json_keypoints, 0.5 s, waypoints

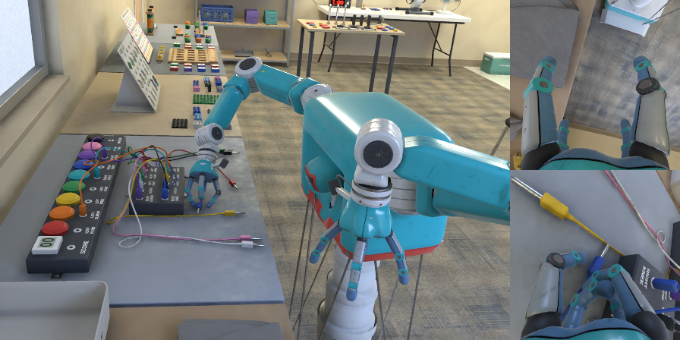R 409 -217 793, 20 68 -71, 96 -27 1, 25, tips 0 -24 123, -12 0 96, 0 15 123, 18 0 75. L 234 458 1025, 0 0 -100, -50 -87 0, 126, tips 0 73 123, 73 0 123, 0 -73 123, -73 0 123. Base. Camera 577 1105 1506, -22 -89 -41, -98 21 6
{"right": {"points": [384.9, -298.3, 878.1, 387.4, -210.6, 793.1, 431.1, -223.0, 793.7], "thumb": [0.0, -24.3, 122.6], "index": [-11.6, 0.0, 95.8], "middle": [0.0, 14.5, 123.2], "ring": [17.7, 0.0, 75.4]}, "left": {"points": [234.3, 458.2, 1145.2, 197.3, 394.9, 1025.3, 270.6, 521.3, 1025.0], "thumb": [0.0, 72.7, 123.1], "index": [72.8, 0.0, 123.1], "middle": [0.0, -72.8, 123.1], "ring": [-72.8, 0.0, 123.1]}, "base": [0.0, 0.0, 0.000]}

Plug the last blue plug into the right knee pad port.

{"right": {"points": [385.1, -298.7, 877.4, 399.7, -214.5, 792.5, 418.9, -219.9, 792.8], "thumb": [0.0, -4.6, 122.2], "index": [-17.9, 0.0, 84.0], "middle": [0.0, -4.1, 114.3], "ring": [17.3, 0.0, 79.8]}, "left": {"points": [234.2, 458.3, 1145.3, 197.2, 395.0, 1025.4, 270.5, 521.4, 1025.1]}, "base": [0.1, 0.0, 0.000]}
